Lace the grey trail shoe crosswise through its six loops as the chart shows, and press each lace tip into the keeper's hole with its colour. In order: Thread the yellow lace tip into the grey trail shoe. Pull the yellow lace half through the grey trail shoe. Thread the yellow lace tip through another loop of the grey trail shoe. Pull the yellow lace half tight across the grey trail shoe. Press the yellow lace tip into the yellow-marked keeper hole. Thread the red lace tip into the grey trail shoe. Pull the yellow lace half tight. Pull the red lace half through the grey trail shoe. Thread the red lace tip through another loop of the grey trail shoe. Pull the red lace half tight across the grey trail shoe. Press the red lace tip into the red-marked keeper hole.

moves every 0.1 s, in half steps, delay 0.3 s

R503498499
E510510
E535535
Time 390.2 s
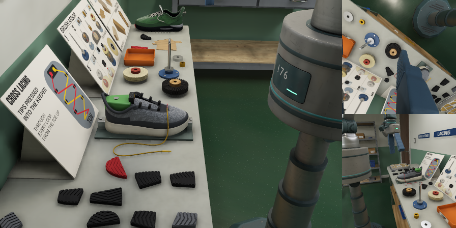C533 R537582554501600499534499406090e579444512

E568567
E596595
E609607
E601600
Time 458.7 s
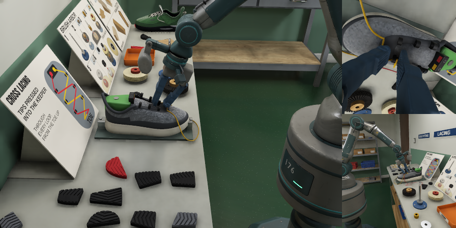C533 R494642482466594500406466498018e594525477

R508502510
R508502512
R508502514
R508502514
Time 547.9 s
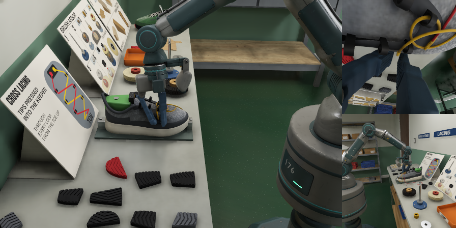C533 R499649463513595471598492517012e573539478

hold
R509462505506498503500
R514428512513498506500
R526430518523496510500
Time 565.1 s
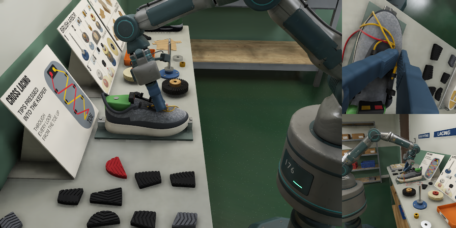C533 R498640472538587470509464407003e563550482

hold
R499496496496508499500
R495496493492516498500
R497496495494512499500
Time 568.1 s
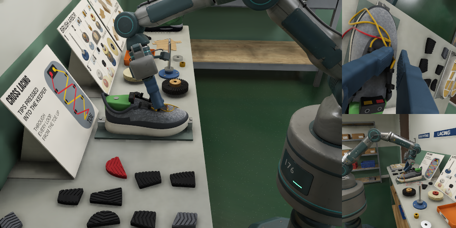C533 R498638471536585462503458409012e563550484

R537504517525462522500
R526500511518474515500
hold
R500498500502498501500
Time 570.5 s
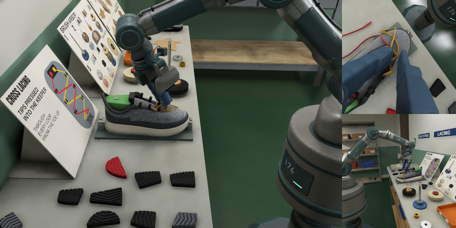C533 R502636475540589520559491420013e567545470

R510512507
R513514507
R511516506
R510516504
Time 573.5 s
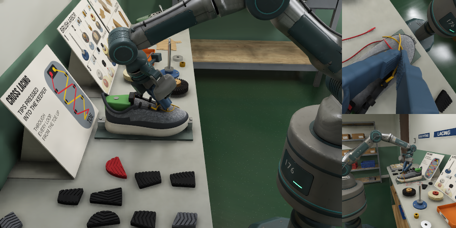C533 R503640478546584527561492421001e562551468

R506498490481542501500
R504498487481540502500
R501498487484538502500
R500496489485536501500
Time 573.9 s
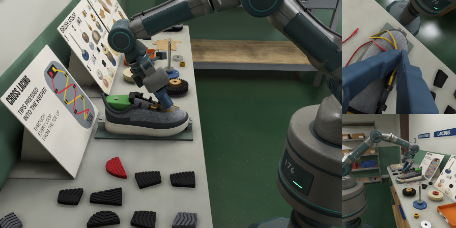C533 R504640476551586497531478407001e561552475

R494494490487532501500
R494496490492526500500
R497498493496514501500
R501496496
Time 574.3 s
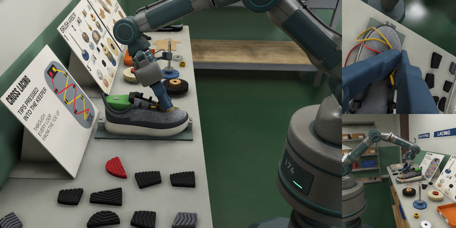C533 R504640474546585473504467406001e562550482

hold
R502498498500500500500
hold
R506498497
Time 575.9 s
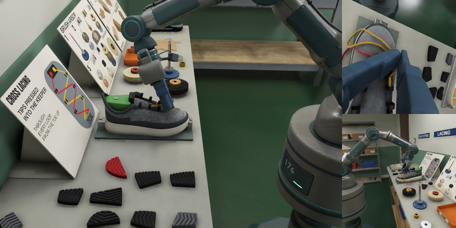C533 R505640471540585466497464407001e566546483

hold
hold
hold
hold
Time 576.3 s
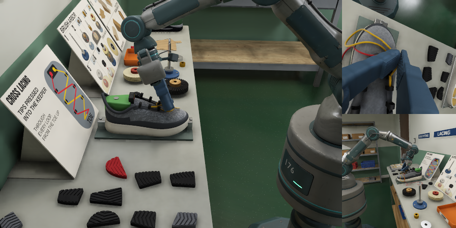C533 R505640471540585466497464407001e566546483

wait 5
R504500502501488512500
R503502504499476522500
R503500505498472524500
R501502504500472518500
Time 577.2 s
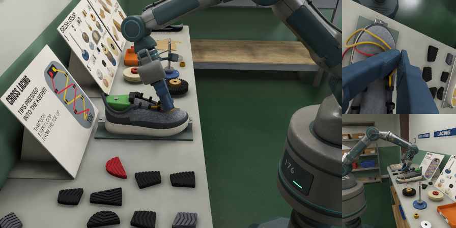C533 R505640471540585466498464407001e566546483

R499500504499480510500
R497498503501490504500
R494498504502494501500
R496498501501496498500
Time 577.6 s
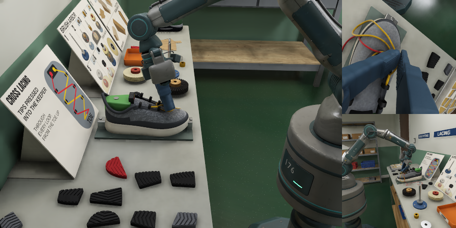C533 R505641472533590473522465409001e570542482

R496498500501496498500
R496496500
R498496499500498500500
hold
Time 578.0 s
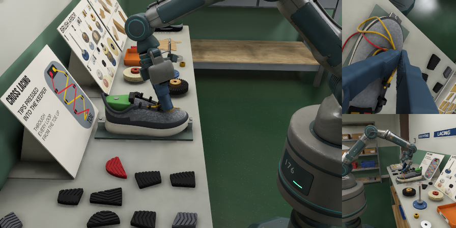C533 R504641473534590474526465410001e569543481

hold
hold
hold
hold
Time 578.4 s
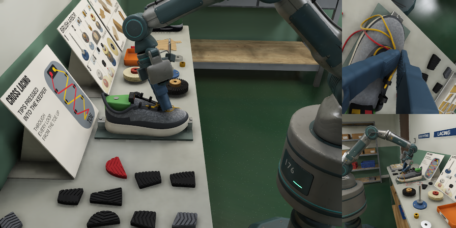C533 R503641473534590475527465411001e568544481

hold
hold
R501496503501498496500
R500496504503498493500
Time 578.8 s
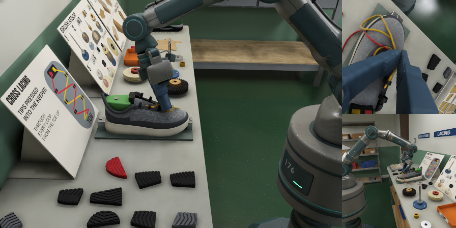C533 R503641473534590475527465411001e568544481

R500496504503498493500
R500496504502498494500
R499496502502498494500
R498496499502500494500
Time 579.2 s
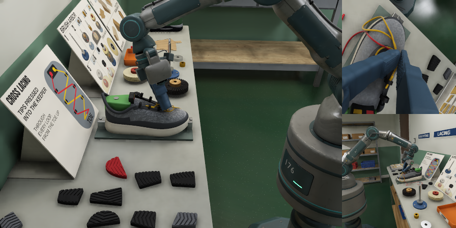C533 R502641474538589476527465410001e566546481

R494496498502502494500
R493494497502504496500
R489494495501506498500
R487494495500506500500
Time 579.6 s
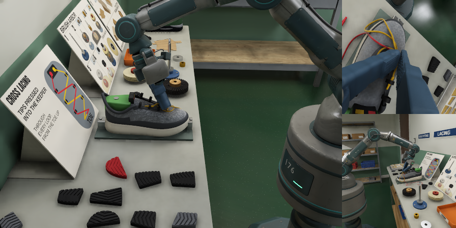C533 R502640475542588478526465410001e564549481

hold
hold
R489496496
hold
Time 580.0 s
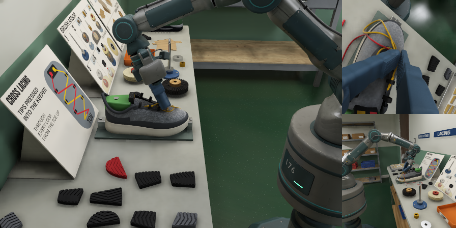C533 R502640475545586477522465409001e562551481

hold
R497498497
R503498497
R505498498
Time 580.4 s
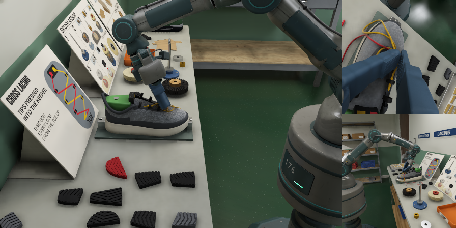C533 R502640475545586477522465409001e561551481

hold
hold
hold
hold
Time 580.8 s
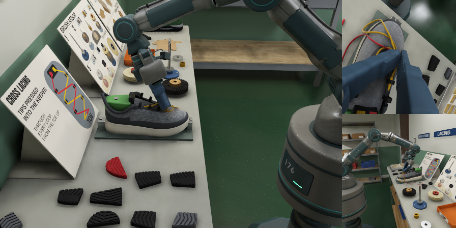C533 R502640474544587477522465409001e563550481

R504496500
hold
hold
hold
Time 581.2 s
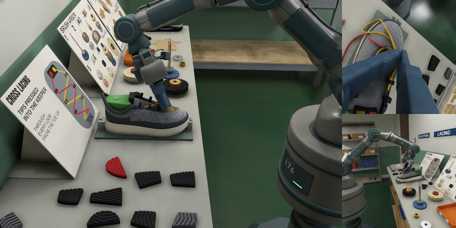C533 R502640474543587477522465409001e563549481

R505496504508490501500
R505496508518478505500
R503496510522470509500
R501498513525464513500
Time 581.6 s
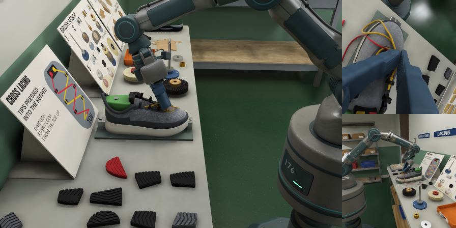C533 R503640475543587478523465409001e563549481

R499500515526464515500
R497500514525464517500
R494498513523464517500
R493496510523466516500
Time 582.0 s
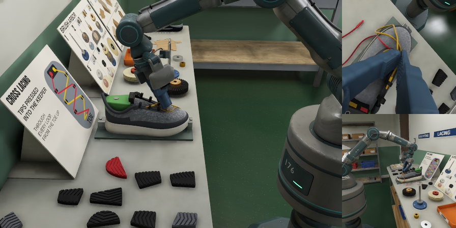C533 R503640478539592502546483413001e566546476

R493496509528472516500
R492494506534476516500
R492492503538482515500
R492490500537486515500
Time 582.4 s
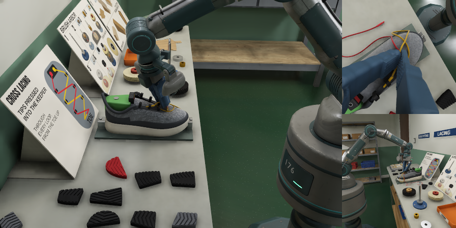C533 R501640480526594524565501424000e571541470

R492492500532488513500
R493492499527490508500
R494494497517494505500
R498496496508498499500
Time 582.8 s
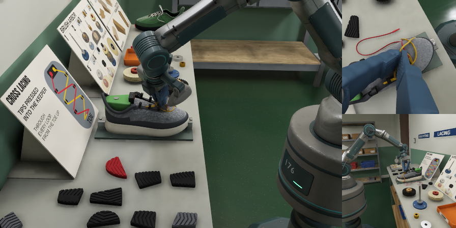C533 R499639481509585553574529440000e575538463

R500496500
R500496500
hold
hold
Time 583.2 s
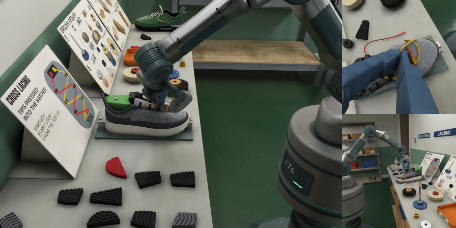C533 R497639481505578562576537446000e574539459

hold
hold
hold
R500498500
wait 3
R507492498507506495500
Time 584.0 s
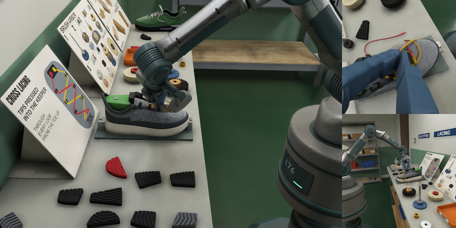C533 R497638481505578562576537446000e574540459

R512488495512510489500
R512490492513516485500
R512490492511522483500
R513492490506530485500
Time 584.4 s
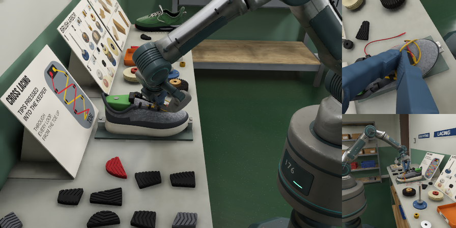C533 R497638481508577563575537446000e573540459

R515494489502538487500
R514496488495546490500
R512500486487552495500
R511504485482556501500
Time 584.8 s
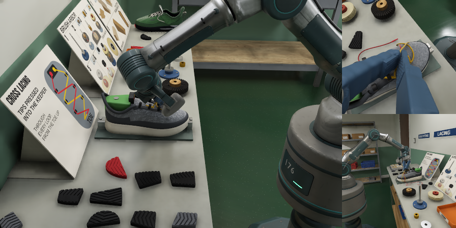C533 R499636479523571566572534439000e566548456

R510506482478558507500
R507506481480554515500
R505506483482550523500
R504508482483542529500
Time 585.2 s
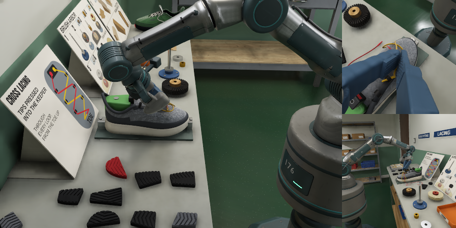C533 R501636476550574546543524413000e558557461

R502508486485534532500
R500508490489522536500
R497508492495514537500
R500504496499506524500
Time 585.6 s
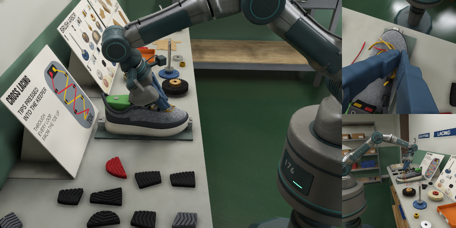C533 R502639472549586516506515401000e560552468

hold
hold
hold
hold
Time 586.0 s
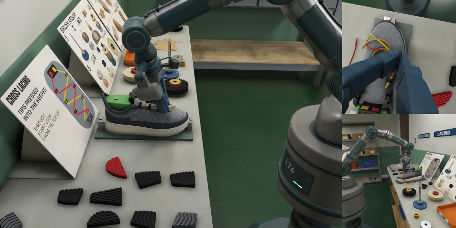C533 R502641470531595507491510401000e570542471

R502496500500500498500
R498496502
R496498502500500496500
R498498502499500494500
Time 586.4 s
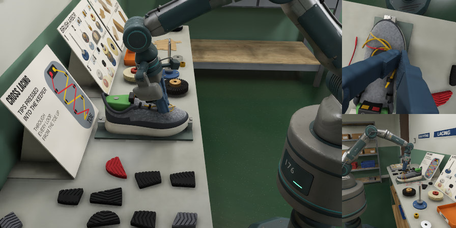C533 R501641471530595507491510401000e570542471

R496496501499500494500
R496494501499500494500
R496494501499500494500
R498496500499500494500
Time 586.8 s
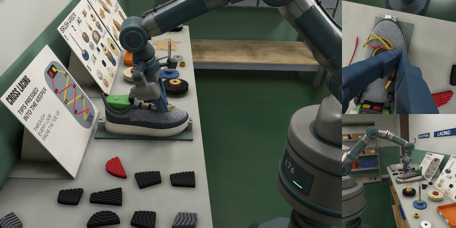C533 R500641471533594506491510401000e568544471

R500496500
hold
hold
hold
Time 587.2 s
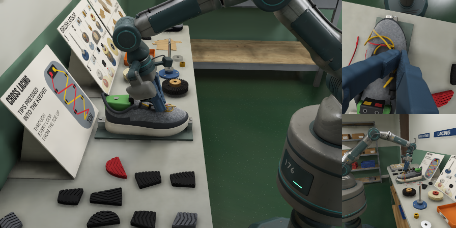C533 R499640471537593505492509401000e565547471

hold
R500496500496498499500
R498496498492498497500
R496496498491498495500
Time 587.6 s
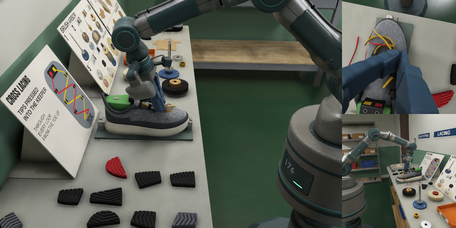C533 R499640472537593505492509401000e564547471

R496496498492498497500
R498496500488498499500
R498496500488498501500
R498496500492498501500
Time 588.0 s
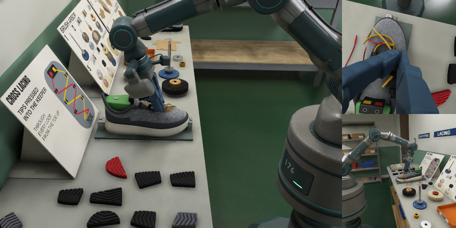C533 R498640471539592502493505400000e563549472

hold
hold
R502498496500500500514
R502498496500500500508
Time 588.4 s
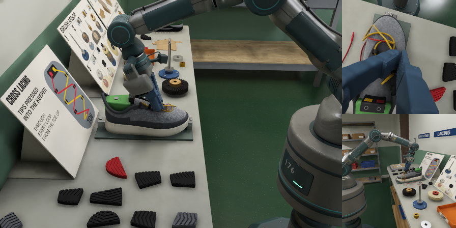C533 R497640472540592495495497400000e562550474

hold
R504496498
hold
hold
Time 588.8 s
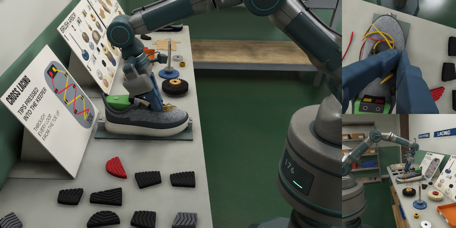C533 R497640471540592495495497400009e562551474

hold
hold
hold
hold
